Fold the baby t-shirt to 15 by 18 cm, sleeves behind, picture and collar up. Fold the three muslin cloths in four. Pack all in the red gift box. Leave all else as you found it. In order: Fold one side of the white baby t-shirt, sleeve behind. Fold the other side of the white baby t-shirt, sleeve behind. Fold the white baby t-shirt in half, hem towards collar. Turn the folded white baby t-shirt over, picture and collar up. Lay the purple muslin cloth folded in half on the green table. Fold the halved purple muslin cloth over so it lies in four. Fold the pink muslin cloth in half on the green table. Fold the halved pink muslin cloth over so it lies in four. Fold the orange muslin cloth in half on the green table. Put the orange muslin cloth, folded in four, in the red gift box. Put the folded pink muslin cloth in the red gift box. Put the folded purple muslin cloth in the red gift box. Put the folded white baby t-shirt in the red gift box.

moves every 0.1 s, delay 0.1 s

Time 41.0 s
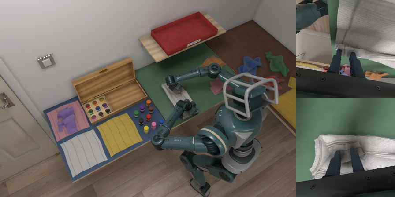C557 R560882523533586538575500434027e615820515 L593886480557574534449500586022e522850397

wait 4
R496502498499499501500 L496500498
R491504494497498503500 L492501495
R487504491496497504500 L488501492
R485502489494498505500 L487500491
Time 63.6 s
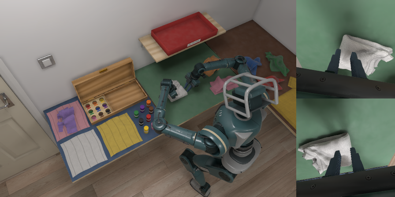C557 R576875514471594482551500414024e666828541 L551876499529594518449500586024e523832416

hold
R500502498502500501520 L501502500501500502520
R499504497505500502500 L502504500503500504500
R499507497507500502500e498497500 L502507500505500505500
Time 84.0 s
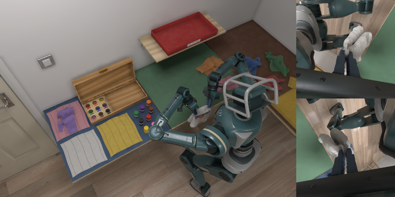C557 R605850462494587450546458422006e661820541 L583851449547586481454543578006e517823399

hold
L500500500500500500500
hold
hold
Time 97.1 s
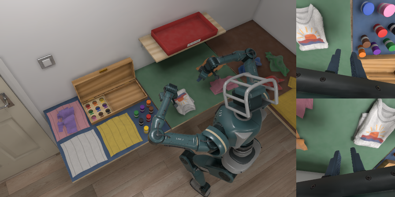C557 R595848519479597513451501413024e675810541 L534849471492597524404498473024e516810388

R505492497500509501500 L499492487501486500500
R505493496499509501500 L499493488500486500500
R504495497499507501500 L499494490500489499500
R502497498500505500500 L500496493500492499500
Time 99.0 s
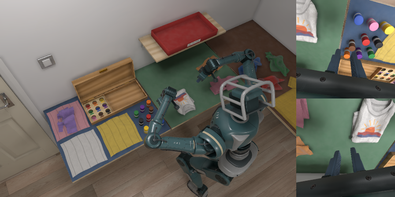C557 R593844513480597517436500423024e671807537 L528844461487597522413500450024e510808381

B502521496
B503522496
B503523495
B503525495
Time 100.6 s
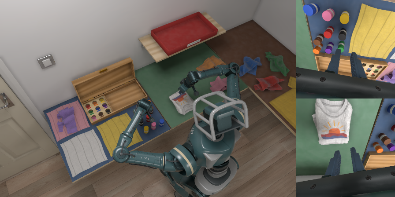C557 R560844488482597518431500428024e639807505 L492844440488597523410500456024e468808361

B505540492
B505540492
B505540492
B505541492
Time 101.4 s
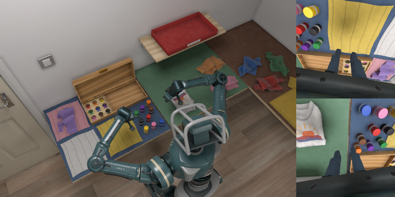C557 R537844471482597519428500431024e615807484 L466844427490597524408500460024e437808348

B506541492
B505541492
B505541492
B505540492
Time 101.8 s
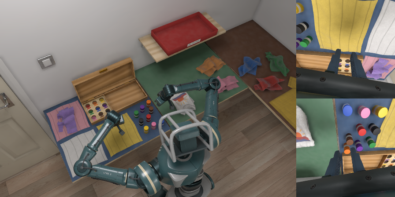C557 R522844462483597519426500433024e602807474 L451845420490597524407500463024e421808343

B505539492
B505539492
B505539492
B505538493
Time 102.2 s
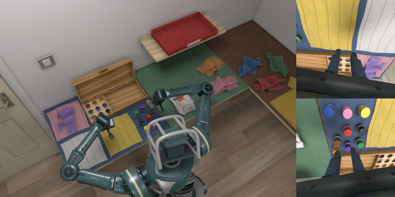C557 R510844455483597520424500435024e590807465 L437844414491597524406500465024e406808338

B504536493
B504535493
B504534493
B505533493
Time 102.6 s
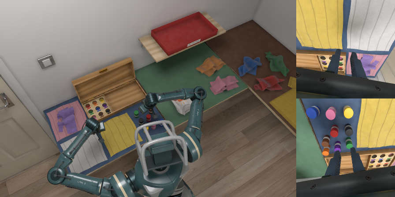C557 R498844448484597520423500436024e579807456 L425844409491597524406500467024e392808333

B504532493
B504531494
B504530494
B504528495
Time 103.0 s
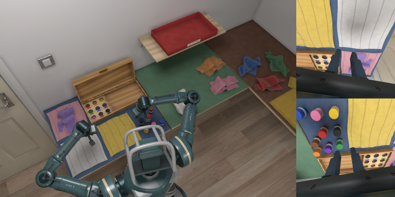C557 R488844442484597520422500438024e568807449 L414844405492597525405500469024e379808330

B503526495
B503525495
B503523495
B503521496
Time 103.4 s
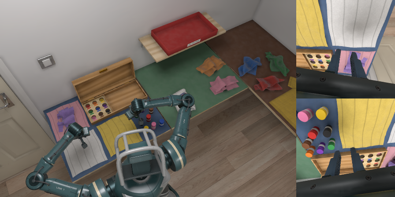C557 R479844438485597521421500439024e560807443 L404844402492597525405500470024e368808327

B502520496
B502518496
B502516497
B502514497
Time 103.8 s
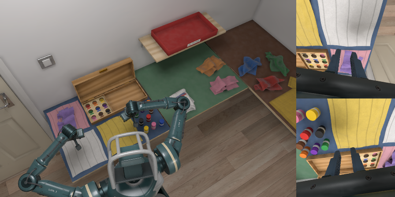C557 R472844435485597521420500440024e553807439 L397844399493597525404500471024e360808325

B501513497
B501511498
B501508499
B501506499
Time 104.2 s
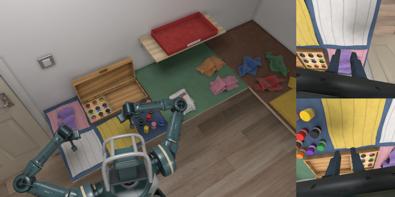C557 R468844432485597521419500441024e549807436 L392844398493597525404500472024e355808324

B501504499
B500503499
hold
hold
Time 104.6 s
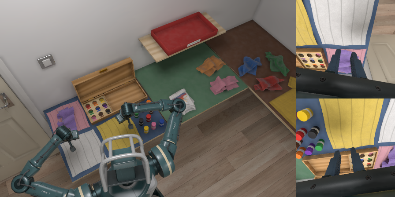C557 R466844432485597521419500441024e547807435 L391844397493597525404500472024e353808323

hold
hold
R493503499500500500540 L496503502500499500540
R484506499500499500540 L491506504500499500540
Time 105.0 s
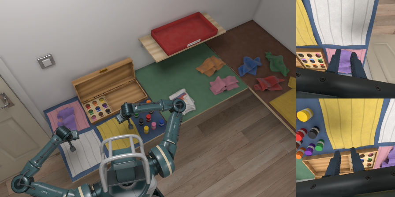C557 R466844432485597521419500441024e547807435 L391844397493597525404500472024e353808323

R475509499500498500540 L486509506500498500540
R470510498501498501540 L483510507500498500540
R468511498501499501537 L482511508501498500534
R468511498501499501500 L482512508501497500500
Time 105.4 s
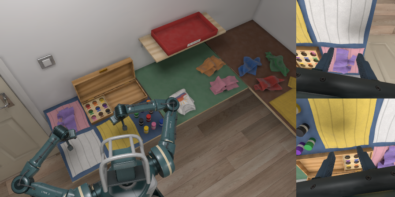C557 R455848431484596521421500439057e538808437 L384848400492597525405500470059e353810323

R468512498501498501500 L482512508500497500500
R468512498500498501500 L482512507500497500500
R467511498500498501500 L482512508
R467511498501498501500e470500497 L482511508501498501500
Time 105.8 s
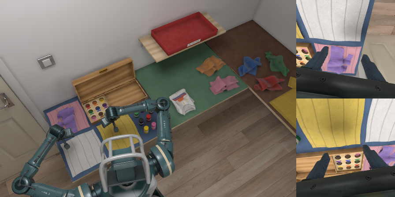C557 R441853431483596521422500437080e525810438 L377854403491597525406500466080e352813322

R468512498501498501500 L482511508501497500500
R468511498501498501500 L482511508500497500500
R468511498 L482512508500497500500
R468511498501498501500 L482512508
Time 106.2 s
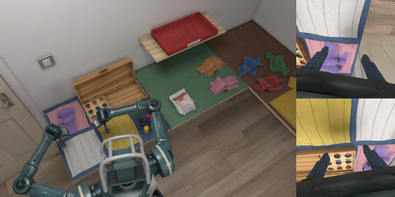C557 R427858430482596522424500435080e512811437 L369858407490596525407500462080e352815323

R468511498 L481511508501497501500
R467511498501498501500 L482511508
R467512498501498501500 L482512508500497500500e501500504
R469511498501498501500 L483511508500497500500e501501504
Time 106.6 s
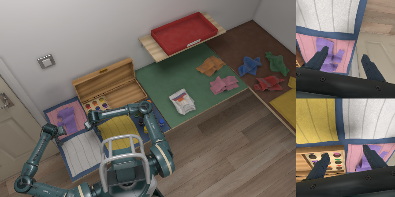C557 R413863429480595522425500433080e500814434 L361863411489596525409500459080e352817324

R475509499 L487508506
R483506499500499501500 L491506504501499500500
R491503499 L495503502
L498501501
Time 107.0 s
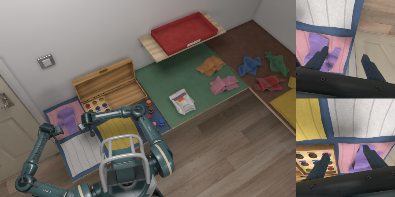C557 R404867429479595522427500432080e490816430 L356867413488596525410500456080e353818325

hold
hold
L500501504501501501460
L500503508502502501460
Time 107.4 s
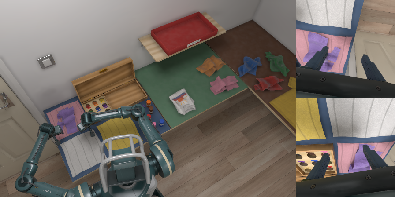C557 R403867429479595523427500432080e490817430 L356867413488596525410500457079e353818325

L499505512503503501460
L498506514504503502462
L498507515504503502500
L498507514504503502500
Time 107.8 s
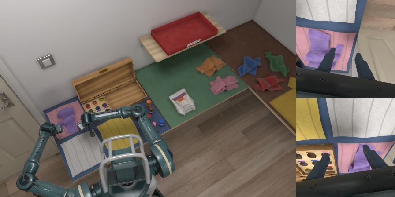C557 R403867429479595523427500432080e490817430 L355869419487594530408500460043e353820327

L498508513504503502500
L498508513504503502500
L499509512503503501500
L499510512503503501500
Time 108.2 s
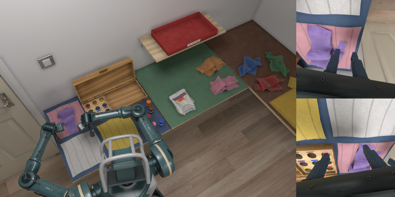C557 R403867429479595523427500432080e490817430 L355873425486592536407500464027e354822330

L498510511503502501500
L499510510
L499510509501501500500
L499511508501501501500
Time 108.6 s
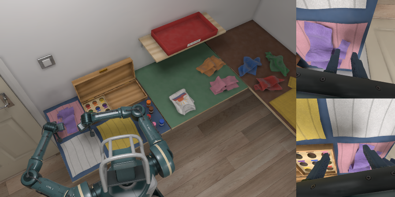C557 R403867429479595523427500432080e490817430 L354877429486591539406500467027e355825332

L498511507
L499512507
L499512507e503501506
L499513506
